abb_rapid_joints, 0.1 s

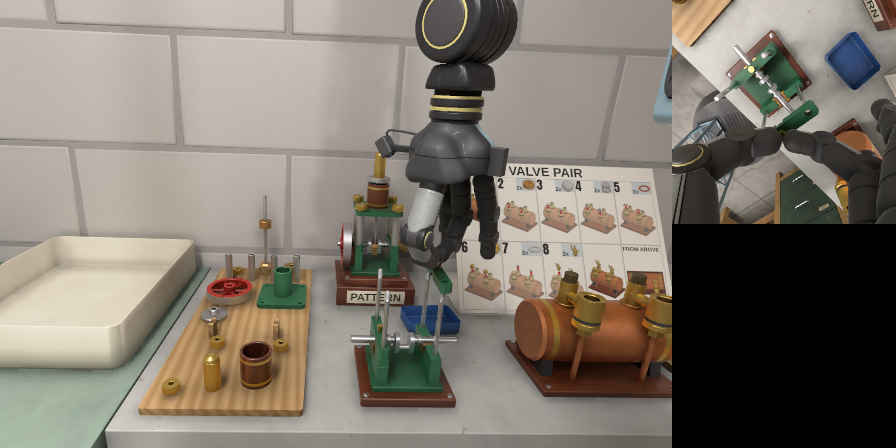R joints -38 42 4 126 -19 12 82, 448 334 182, 3 0 -100, 93 -38 3, 1, tips 0 -15 159, 30 94 177, 0 10 160, -30 95 176. Torso joints 776. Base. Camera -63 310 376, 91 29 -29, 32 -95 4
MoveAbsJ [-37.8,41.8,4.1,125.8,-19.4,11.9,81.9], vmax, fine, tool0;
g_MoveTo 0.9;
Set_thumb [0.0,-14.7,158.7];
Set_index [30.3,94.5,176.6];
Set_middle [0.0,9.6,160.5];
Set_ring [-30.3,94.8,176.1];
Set_torso [775.9];
Set_base [0.0,0.0,0.0];

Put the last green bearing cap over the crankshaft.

MoveAbsJ [-31.2,42.8,9.4,125.0,-18.4,13.2,78.7], vmax, fine, tool0;
g_MoveTo 0.0;
Set_thumb [0.0,-4.6,151.7];
Set_index [30.3,94.1,176.8];
Set_middle [0.0,-5.4,151.4];
Set_ring [-30.3,94.6,176.1];
Set_base [0.1,0.0,0.0];
